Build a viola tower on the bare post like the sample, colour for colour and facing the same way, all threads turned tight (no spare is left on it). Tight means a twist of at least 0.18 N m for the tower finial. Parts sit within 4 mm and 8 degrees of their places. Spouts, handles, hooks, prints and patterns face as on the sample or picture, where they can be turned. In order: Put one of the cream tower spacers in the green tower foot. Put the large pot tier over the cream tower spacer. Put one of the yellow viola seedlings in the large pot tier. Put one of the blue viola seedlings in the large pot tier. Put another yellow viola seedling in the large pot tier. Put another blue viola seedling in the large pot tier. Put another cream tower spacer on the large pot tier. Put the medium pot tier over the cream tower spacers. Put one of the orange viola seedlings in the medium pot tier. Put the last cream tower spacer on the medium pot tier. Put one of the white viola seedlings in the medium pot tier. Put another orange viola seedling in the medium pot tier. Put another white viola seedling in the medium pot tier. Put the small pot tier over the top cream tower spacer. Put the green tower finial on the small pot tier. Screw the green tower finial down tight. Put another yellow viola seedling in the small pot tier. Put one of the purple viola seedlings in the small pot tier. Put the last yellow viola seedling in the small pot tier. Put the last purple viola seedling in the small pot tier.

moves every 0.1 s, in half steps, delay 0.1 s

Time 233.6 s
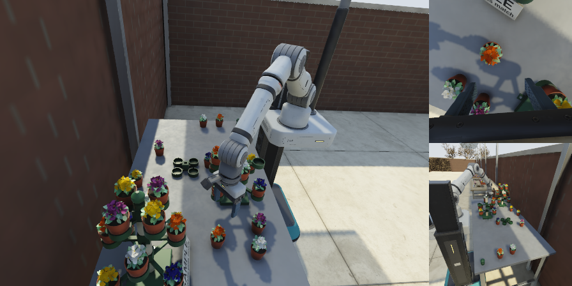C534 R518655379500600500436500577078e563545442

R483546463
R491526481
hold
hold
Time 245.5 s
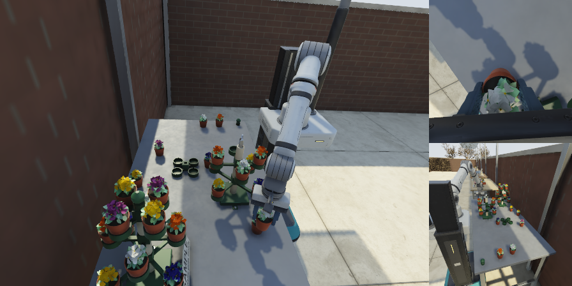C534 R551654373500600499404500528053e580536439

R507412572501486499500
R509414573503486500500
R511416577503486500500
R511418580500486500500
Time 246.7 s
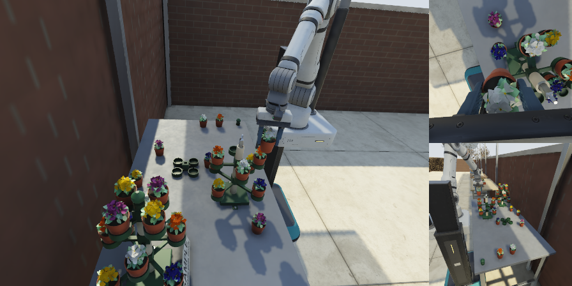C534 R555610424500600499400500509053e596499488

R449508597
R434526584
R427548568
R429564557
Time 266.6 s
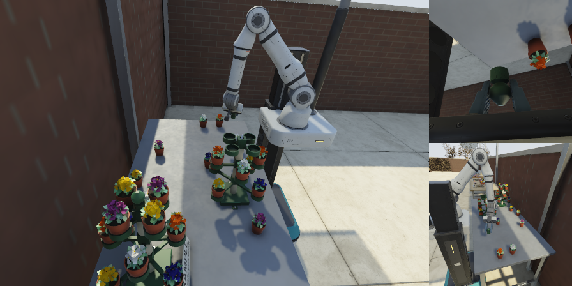C534 R539650558518570569404500526030e549517514

R483452397499480499500
R485452397500476500500
R488452397500476500500
R490452396500474500500
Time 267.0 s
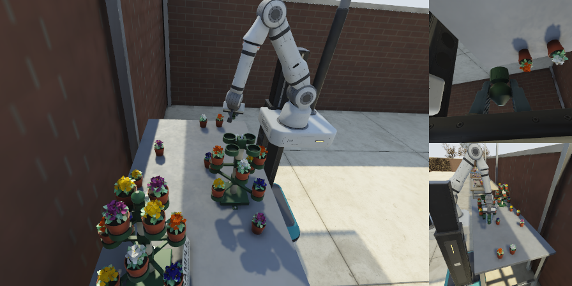C534 R536642540510571570401500514030e557511503

R490452396500474500500
R492452396500472500500
R492452396499470499500
R494452394499468499500
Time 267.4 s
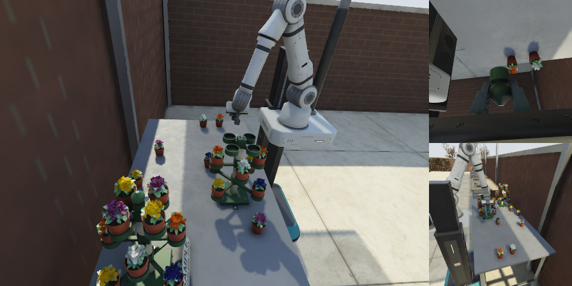C534 R534632519497570571400500496030e570506493

R494452394500468500500
R497452394500470500500
R497452394500470500500
R497452394500472500500
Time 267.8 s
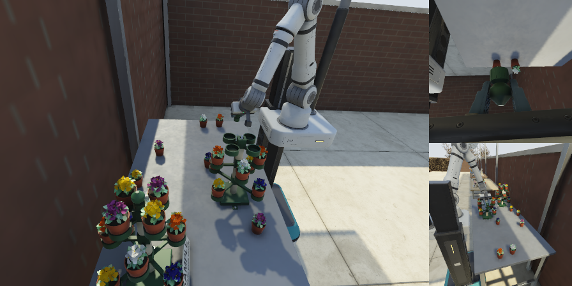C534 R534622498482571568403500474030e583502489

R494454391500472500500
R494454391500474500500
R492456390500476500500
R492458390500476500500
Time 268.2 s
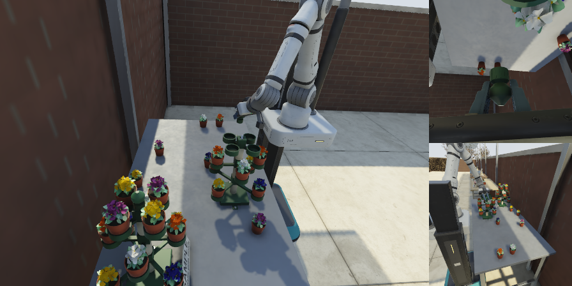C534 R534612474468571563411500454030e591501484

R489462390500478500500
R488466392500480500500
R485472397500484500500
R487478404500486500500
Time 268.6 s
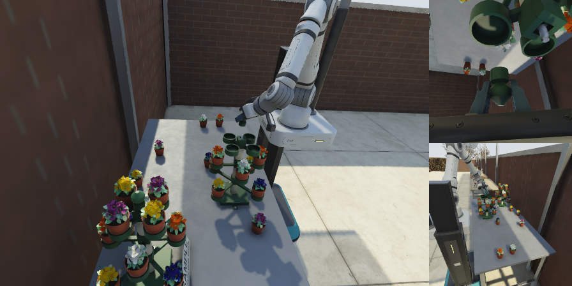C534 R532605454460571558418500443030e592502479

R489486423499488501500
R493492442499490501500
R496496469
hold
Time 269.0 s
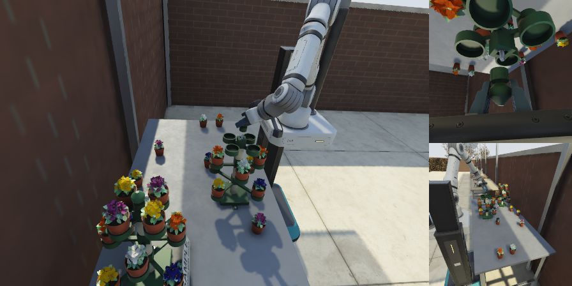C534 R530602437455571554423500436030e592506472

hold
hold
hold
R500506500
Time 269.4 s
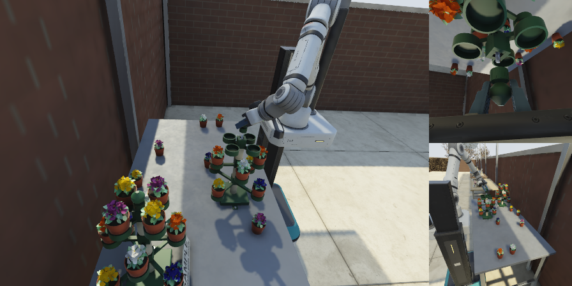C534 R530602436454571554423500436030e592506472

R499512501
R499518501
R500520500
R501518501
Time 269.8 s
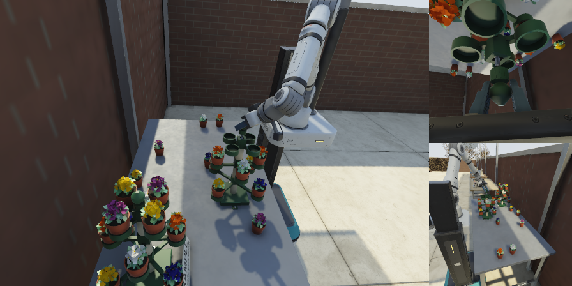C534 R530604437454571554423500436030e591506471

R501516501499500499500
R500514500
R499510499
R500506500
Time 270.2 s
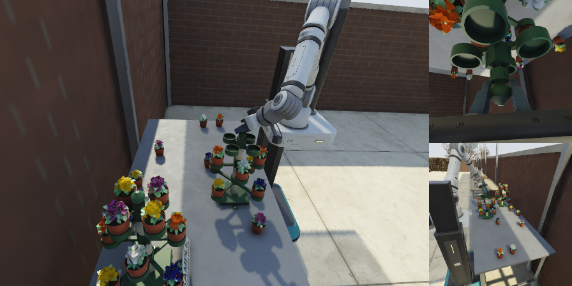C534 R530607437455571554423500436030e590507469

R499502501500502500500
R500502503500516500500
R502502504500530500500
R504502504500538500500
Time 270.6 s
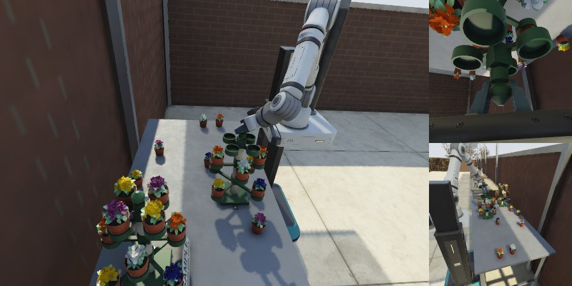C534 R531608437459571557419500441030e589508468

R503502503500538500512
R503502503500526500500
hold
hold
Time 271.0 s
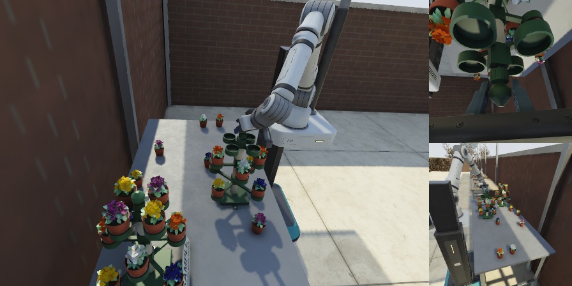C534 R531608437472571564409500459042e585511464

R500500500499500499500
R500500497488500495500
R500500494476500491500
R501500496465500487500
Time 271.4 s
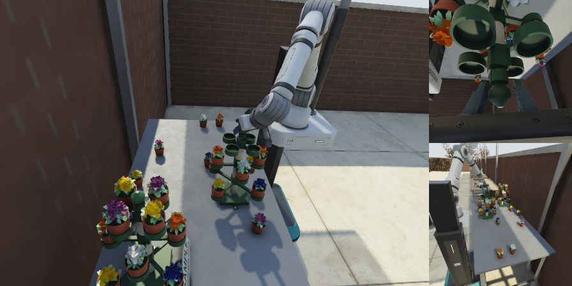C534 R531608436474577559409500459042e586510467

R504502496464500486500
R503504494465500485500
R504504493465500485500
R503504494465500485500
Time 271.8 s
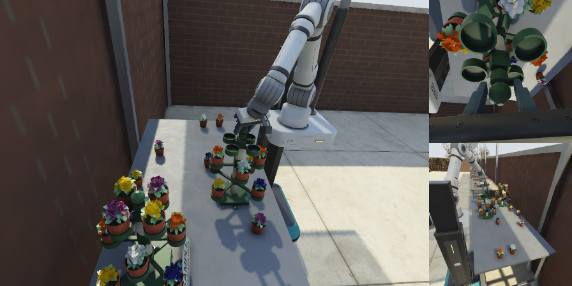C534 R532609436482589541409500459042e587506474

R503502494465500485500
R503502494465500485500
R504500493465500485500
R504500493465500485500
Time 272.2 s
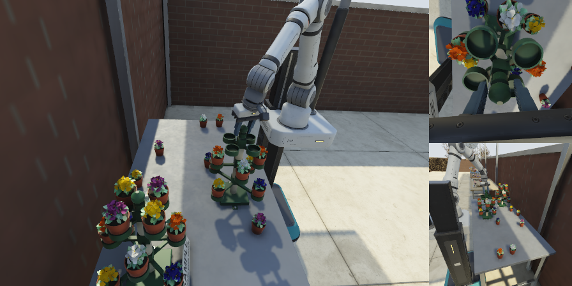C534 R532610434492598518409500459042e588502482

R501500493467500486500
R501500496478500491500
hold
hold
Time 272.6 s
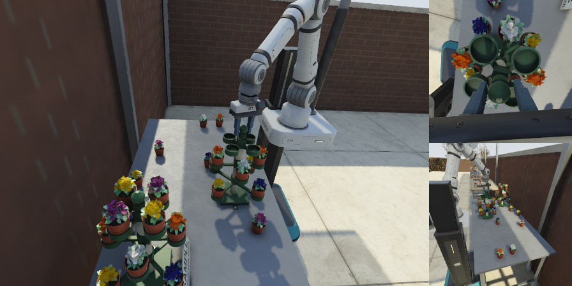C534 R533609433500600500409500459042e588501488

hold
hold
R500500500500458500497
R500500500499414501500
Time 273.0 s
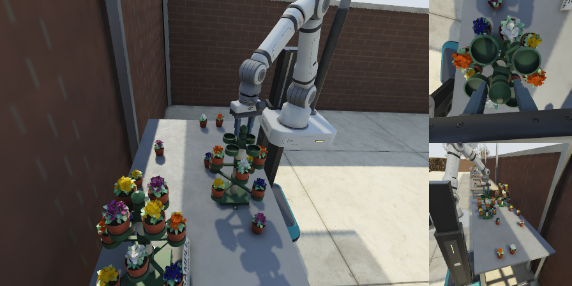C534 R533609433500600500409500458042e588500488

R500500500500388500500
R500500500500386500500
R499500499500386500500
R500500500500394500486
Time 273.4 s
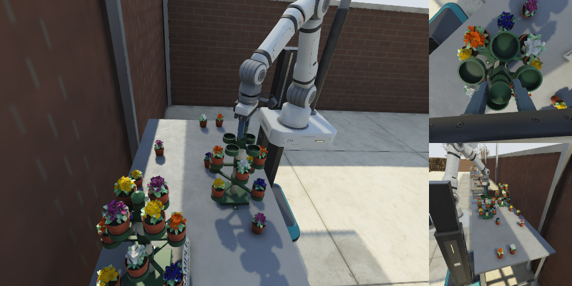C534 R533610433500600500462500407039e588500488

R500498500500428500500
R500498500499468501500
hold
R500498500500510500494
